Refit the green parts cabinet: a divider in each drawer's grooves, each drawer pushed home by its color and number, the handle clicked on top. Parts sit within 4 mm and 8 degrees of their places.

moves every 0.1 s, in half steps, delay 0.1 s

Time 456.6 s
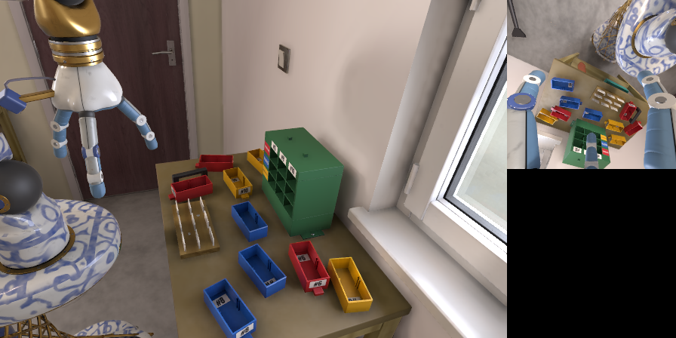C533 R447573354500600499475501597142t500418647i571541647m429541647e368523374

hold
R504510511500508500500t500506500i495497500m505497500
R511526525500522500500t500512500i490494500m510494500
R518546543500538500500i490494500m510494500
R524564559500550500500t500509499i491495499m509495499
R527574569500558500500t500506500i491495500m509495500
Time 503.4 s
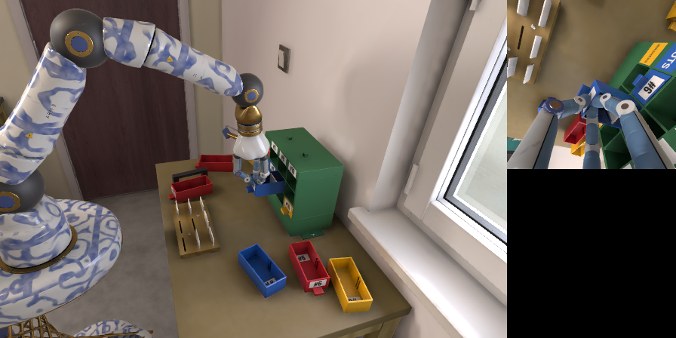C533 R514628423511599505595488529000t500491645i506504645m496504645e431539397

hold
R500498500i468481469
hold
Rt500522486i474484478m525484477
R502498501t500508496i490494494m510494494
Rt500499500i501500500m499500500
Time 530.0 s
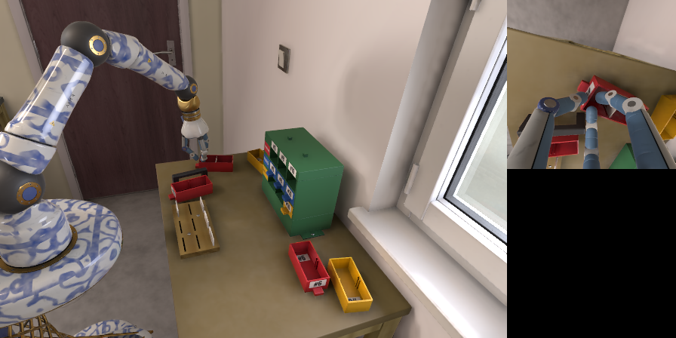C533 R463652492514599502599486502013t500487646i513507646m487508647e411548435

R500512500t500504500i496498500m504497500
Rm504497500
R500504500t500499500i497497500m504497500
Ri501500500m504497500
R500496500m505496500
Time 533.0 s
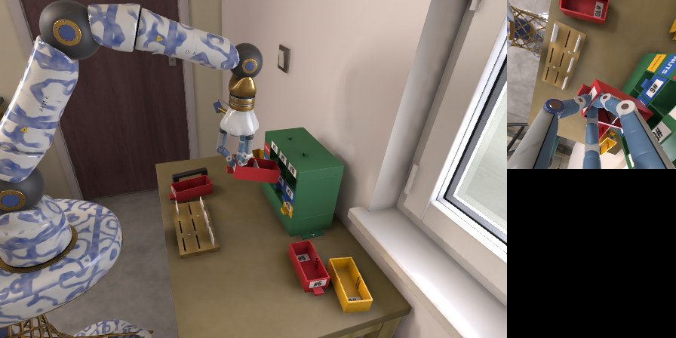C533 R497613421494600500598506519000t500492645i505504645m496504645e423534399

R505500504501500494500
R508502506502502490500
R508500506
R509498504499500497500
R508494508499496497500
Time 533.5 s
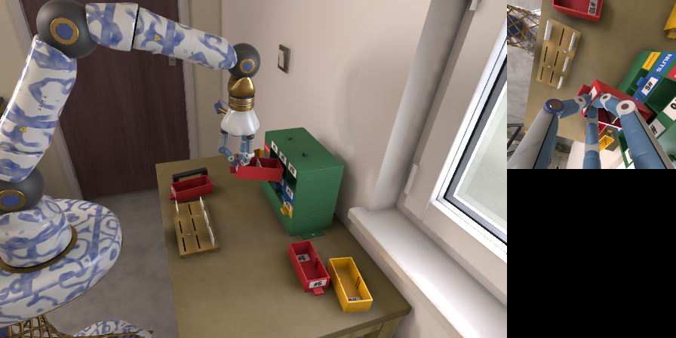C533 R499613422498600500598502518000t500492645i505504645m496504645e423534399

R503492508501494494500
R508500501503490488500
R518514493505488483500
R530524491506486481500
R540524494506488481500
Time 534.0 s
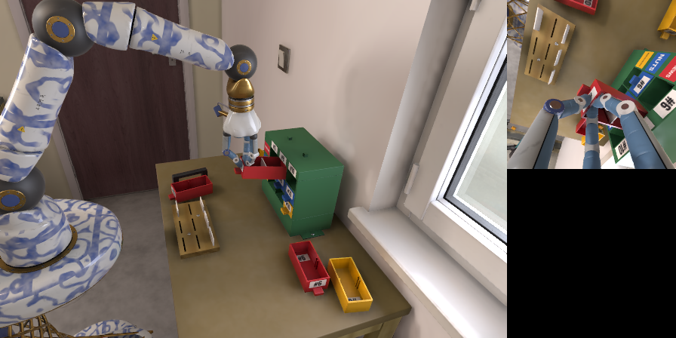C533 R504616422510599504595489528000t500492645i505504645m496504645e421533398

R557516505505492485500
R565508516
R546502514
R519500506
hold
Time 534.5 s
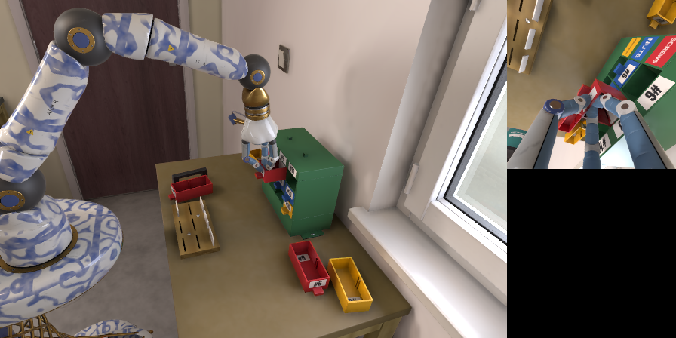C533 R515618424515599506594484530000t500492645i505504645m496504645e428537400

hold
R500500500t500522486i474484478m526484477
Rt500508496i490494494m510494494
R502498501t500499500i501500500m499500500
R502494501t500499500i501500500m499501500
R500488500t500499499i501501499m499501499
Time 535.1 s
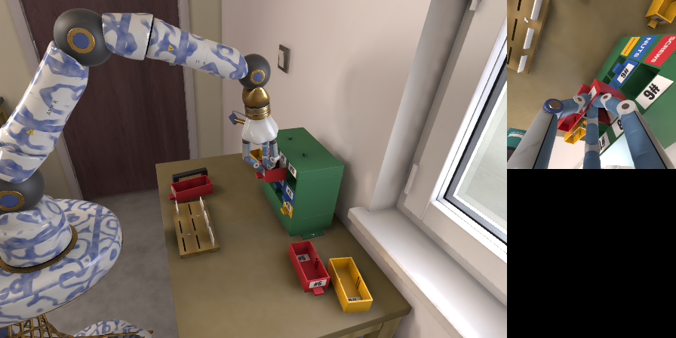C533 R515617424515599506594484530003t500489646i507506646m494505647e428537400

R498480499t500499499i501501499m499501499
R495474498501500498500t500498499i502501499m498501499
R487474494
R465492489502500496500i503501500m496502500
R448516484501500494500t500499501i503501502m496501501
